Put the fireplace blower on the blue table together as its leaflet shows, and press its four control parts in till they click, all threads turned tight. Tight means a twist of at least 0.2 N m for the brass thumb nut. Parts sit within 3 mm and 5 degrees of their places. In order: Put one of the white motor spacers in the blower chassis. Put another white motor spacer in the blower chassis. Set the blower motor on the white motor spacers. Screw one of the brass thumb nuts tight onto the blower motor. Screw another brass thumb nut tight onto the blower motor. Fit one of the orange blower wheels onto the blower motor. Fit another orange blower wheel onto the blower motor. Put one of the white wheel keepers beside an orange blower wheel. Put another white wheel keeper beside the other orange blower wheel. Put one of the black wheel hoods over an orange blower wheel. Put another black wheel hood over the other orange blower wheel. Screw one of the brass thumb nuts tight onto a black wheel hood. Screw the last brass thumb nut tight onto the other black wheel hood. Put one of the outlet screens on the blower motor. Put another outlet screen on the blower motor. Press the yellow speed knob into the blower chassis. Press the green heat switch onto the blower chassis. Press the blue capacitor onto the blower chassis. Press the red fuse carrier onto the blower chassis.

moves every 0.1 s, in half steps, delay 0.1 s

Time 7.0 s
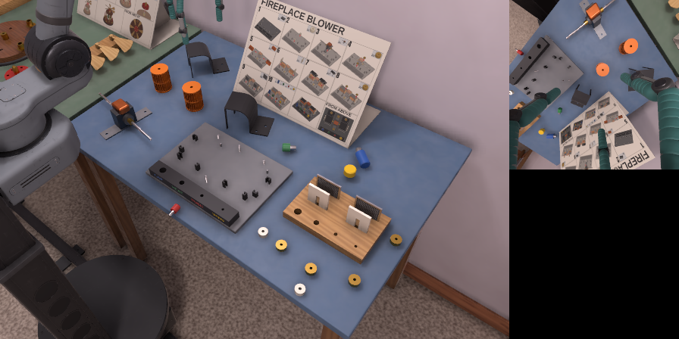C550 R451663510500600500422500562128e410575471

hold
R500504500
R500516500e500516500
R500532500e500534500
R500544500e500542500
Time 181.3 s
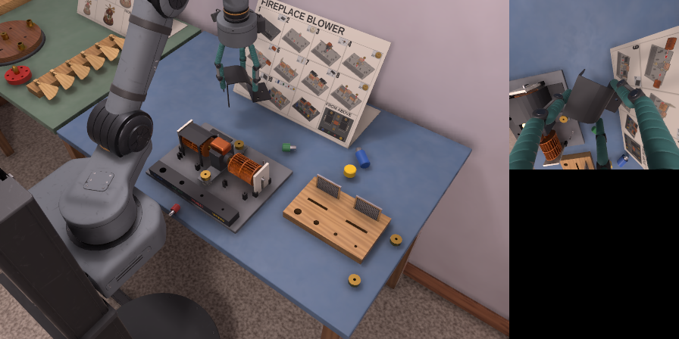C550 R480703504499600501513499599088e448611459

R500494478500498500500 B500500500
R504484450500496500500
R511474418500488500500
R510470400500478500500
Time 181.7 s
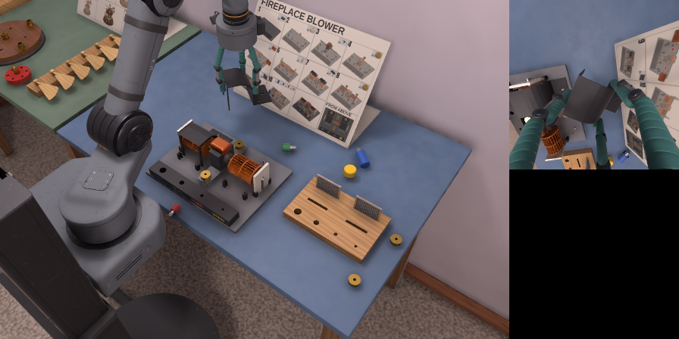C550 R480701497500600501510499599088e447609455

R508468395497468501500
R509468391497460501500
R512468390497458501500
R513470388497456501500
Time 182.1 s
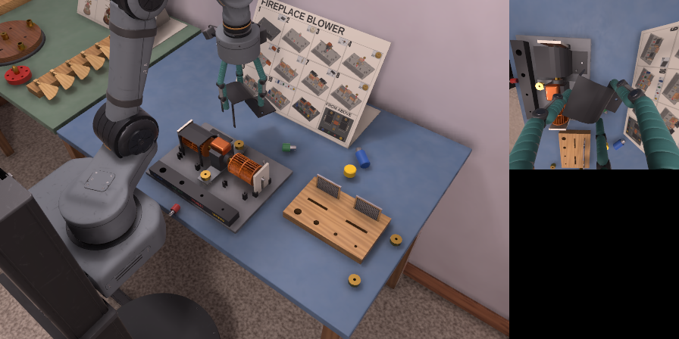C550 R482694474500600502484498599088e443600438

R511478387496458500500
R510488389496464500500
R508510399497472501500
R508532414497482501500
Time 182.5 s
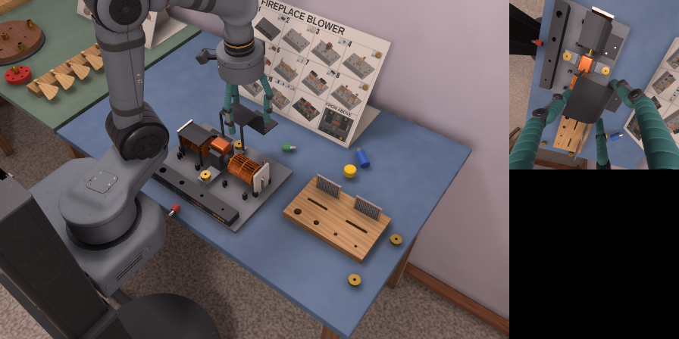C550 R484691450501600501456499590088e438595423

R507540449497490501500
R501538481
R499522497
R499506502
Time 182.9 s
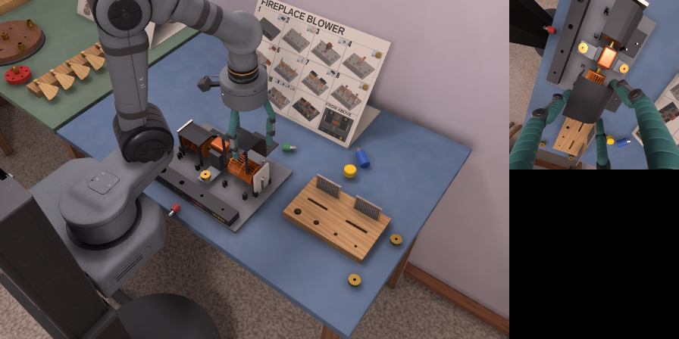C550 R485699440500600500450500587088e440595419

hold
hold
hold
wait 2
R500514500
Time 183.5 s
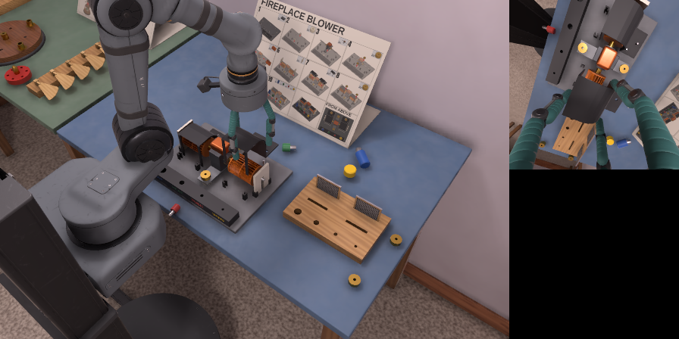C550 R485699441500600500450500587088e440595419

R502528501500502500500
R502536501
R500538500
R500538500
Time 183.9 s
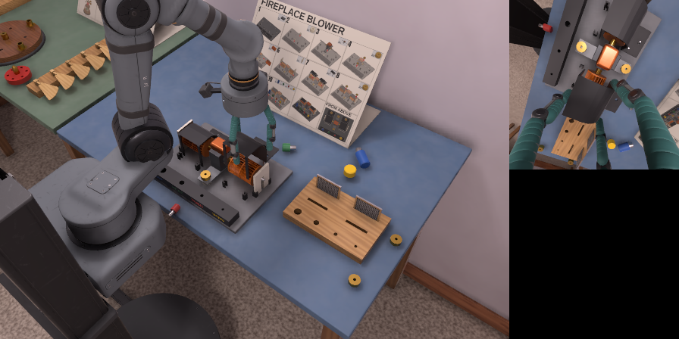C550 R486704441500600500451500587088e444596421

R500536500
R500534500
R500528500
R498516499
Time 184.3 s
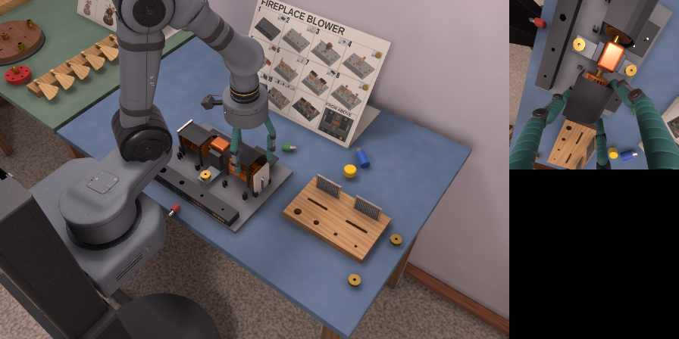C550 R486712441500600500451500587088e449597424

hold
hold
R500500500
hold
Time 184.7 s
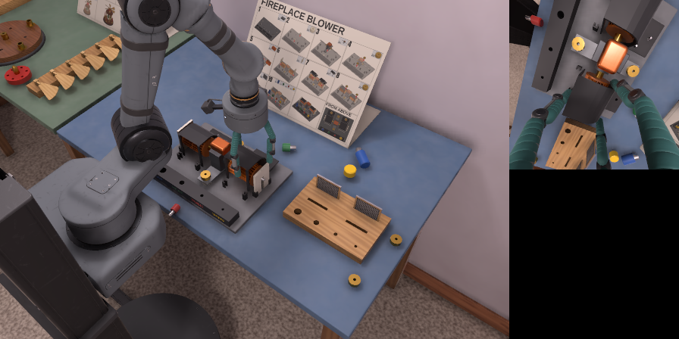C550 R485715441500600500451500587088e450597424

hold
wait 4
R500502500502500501500
R500506500
R500510500
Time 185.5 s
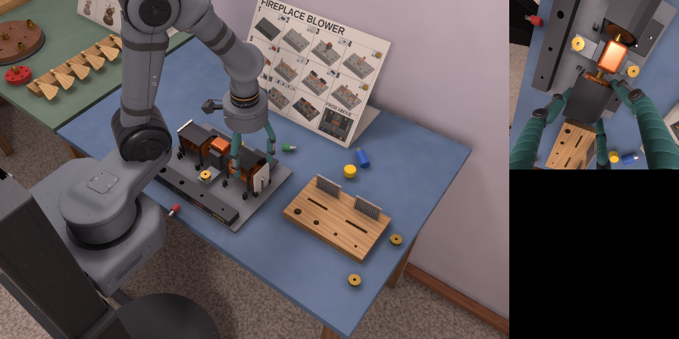C550 R486715441500600501451499587088e451597424

R500512500
R500512500
R500510500
R500510500
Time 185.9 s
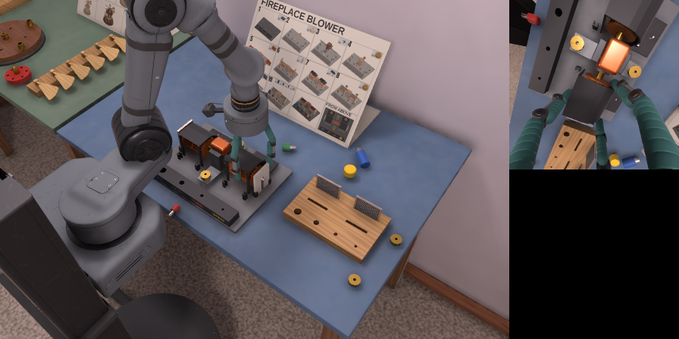C550 R486718441500600501451499587088e453598425

R500510500
R500508500
hold
R500500500
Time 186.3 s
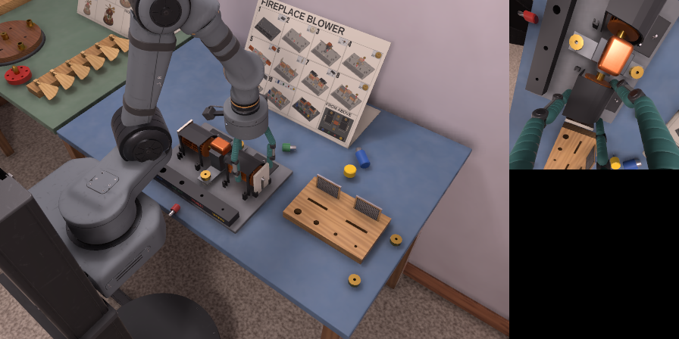C550 R486720441500600501451499587088e454599426

hold
hold
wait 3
R500498500500500500510
hold
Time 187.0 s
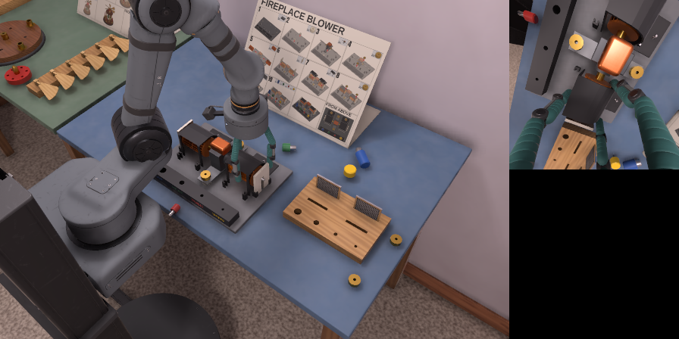C550 R486720441500600501451499587088e454599426

hold
hold
hold
hold
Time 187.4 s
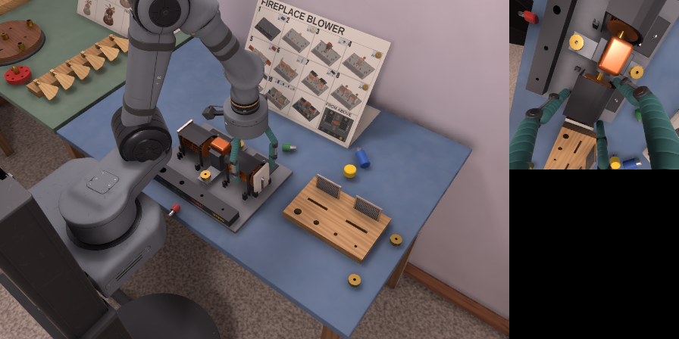C550 R486719441500600501451499587099e454599426

hold
R501476498
R502450496
R508438491
R518440477500500500460
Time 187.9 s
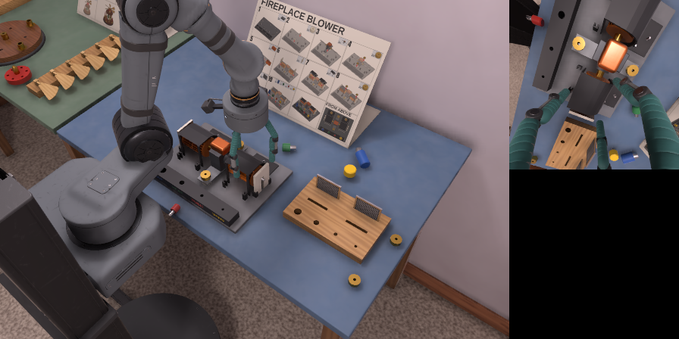C550 R486712440500600501451499587099e450597424

R544460447500498500460
R567484420499498502460
R575502406499498502460
R576510404498496499460
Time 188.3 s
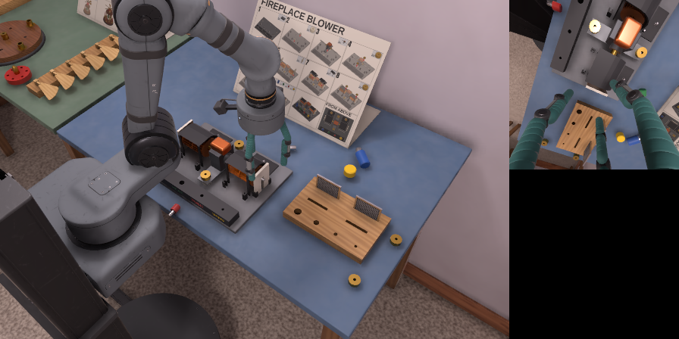C550 R497705427500600501450499586081e450596416

R575514406498494499465
R574516408498494499500
R574518408498494499500
R574516408498494499500
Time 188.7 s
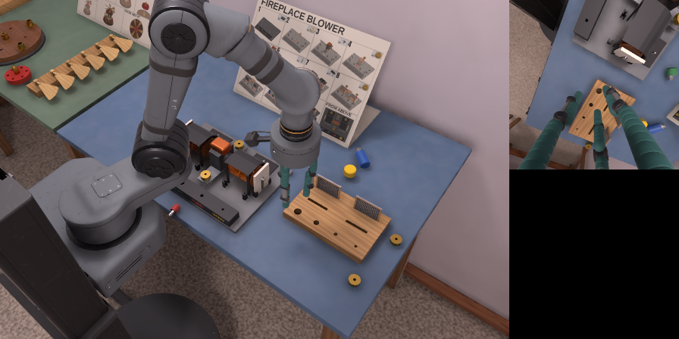C550 R513708407499600501446499584045e466598407

R574518408499494497500
R574520408499494497500
R573522409
R572526411499496497500
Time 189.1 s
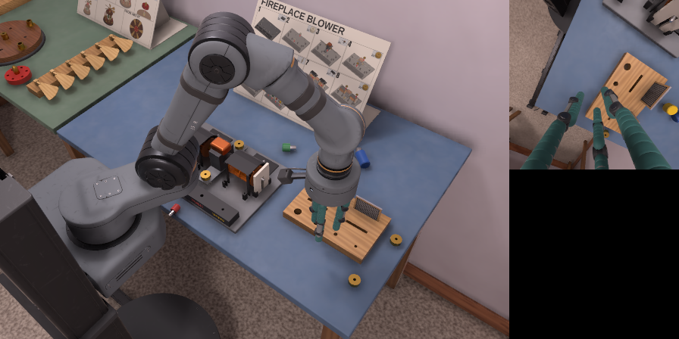C550 R529712386499600500442499582041e482603394

R568532416499496497500
R560536425
R540540452
R518538477
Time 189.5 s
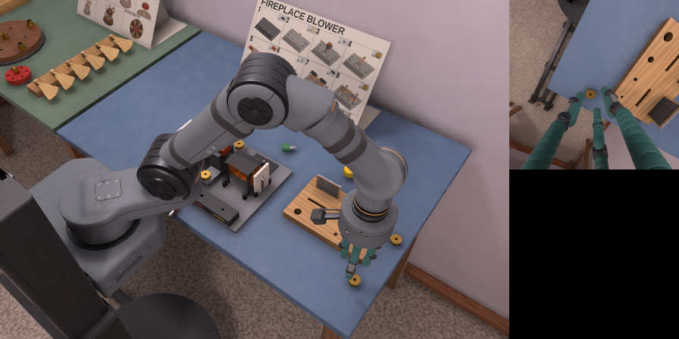C550 R542719370499600500441499580041e497612381

R506522496
hold
hold
hold
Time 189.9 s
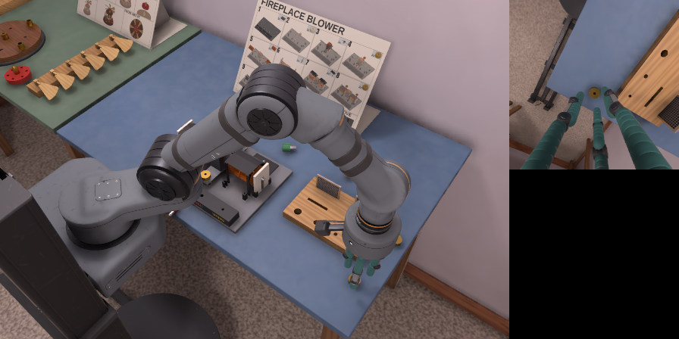C550 R545724367500600500441500581041e500615379

hold
hold
R500500500
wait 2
R500516500
R499532502500498500500
